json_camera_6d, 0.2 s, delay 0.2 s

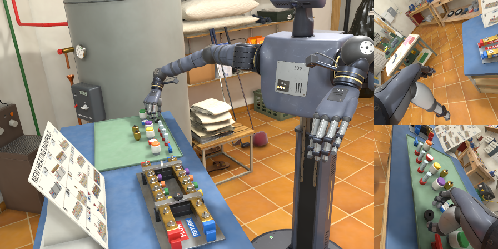R -157 -42 1837, 6 94 35, -40 34 -85, 42, tips 15 18 124, 24 75 125, 6 76 126, -10 40 66, -21 39 59. L 319 47 816, 8 92 38, 70 -32 64, 96, tips 15 12 123, 21 -106 124, 4 -106 125, -13 -107 122, -28 -104 102. Base. Camera 682, -8 -92 -38
{"right": {"position": [-0.157, -0.042, 1.837], "rotation": [0.915, 0.088, -0.393, -0.399, 0.342, -0.851], "gripper": 0.042, "thumb": [0.015, 0.018, 0.124], "index": [0.024, 0.075, 0.125], "middle": [0.006, 0.076, 0.126], "ring": [-0.010, 0.040, 0.066], "little": [-0.021, 0.039, 0.059]}, "left": {"position": [0.319, 0.047, 0.816], "rotation": [-0.712, -0.213, 0.669, 0.698, -0.319, 0.641], "gripper": 0.096, "thumb": [0.015, 0.012, 0.123], "index": [0.021, -0.106, 0.124], "middle": [0.004, -0.106, 0.125], "ring": [-0.013, -0.107, 0.122], "little": [-0.028, -0.104, 0.102]}, "base": [0.000, 0.000, 0.000]}

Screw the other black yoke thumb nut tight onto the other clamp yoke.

{"right": {"position": [-0.155, -0.032, 1.841], "rotation": [0.915, 0.088, -0.395, -0.400, 0.344, -0.850], "gripper": 0.042, "thumb": [0.014, 0.018, 0.124], "index": [0.024, 0.076, 0.125], "middle": [0.006, 0.075, 0.125], "ring": [-0.010, 0.040, 0.066], "little": [-0.021, 0.039, 0.059]}, "left": {"position": [0.319, 0.047, 0.816], "rotation": [-0.712, -0.213, 0.669, 0.698, -0.319, 0.641], "gripper": 0.096, "thumb": [0.015, 0.012, 0.123], "index": [0.021, -0.106, 0.124], "middle": [0.004, -0.106, 0.125], "ring": [-0.013, -0.107, 0.122], "little": [-0.028, -0.104, 0.102]}, "base": [0.000, 0.000, 0.000]}
